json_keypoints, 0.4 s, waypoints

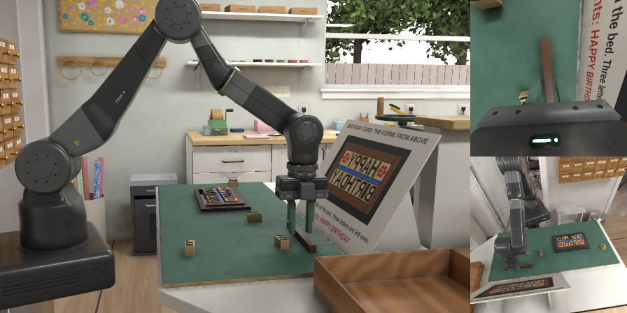R 560 -269 36, 0 0 -100, 95 -32 0, 29. Camera -27 -1054 355, 46 87 -16, 88 -47 0
{"arm": {"points": [559.4, -269.8, 156.1, 536.5, -261.5, 36.0, 583.0, -277.3, 36.1]}}

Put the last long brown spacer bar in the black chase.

{"arm": {"points": [559.3, -269.7, 153.6, 545.2, -264.4, 33.6, 573.8, -274.0, 33.6]}}
